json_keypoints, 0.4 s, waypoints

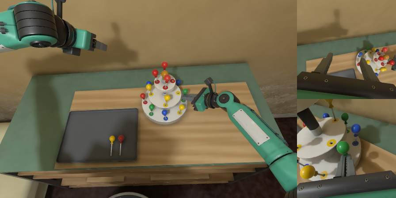R 726 -139 71, 27 80 -54, 93 -36 -6, 2. L 617 188 406, 65 -1 -76, -2 -100 0, 70. Base. Camera 246 -153 763, 51 22 -83, 31 -95 -7
{"right": {"points": [693.5, -234.7, 135.2, 715.9, -135.0, 71.2, 736.7, -143.0, 69.9]}, "left": {"points": [538.6, 189.3, 497.3, 615.9, 143.0, 406.1, 617.4, 232.7, 406.1]}, "base": [0.0, 0.0, 0.000]}

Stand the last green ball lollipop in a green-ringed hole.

{"right": {"points": [693.6, -234.6, 125.0, 716.9, -135.4, 60.9, 735.9, -142.7, 59.8]}, "left": {"points": [538.7, 189.4, 497.2, 616.0, 143.0, 406.2, 617.5, 232.7, 406.0]}, "base": [-0.2, 0.0, 0.000]}
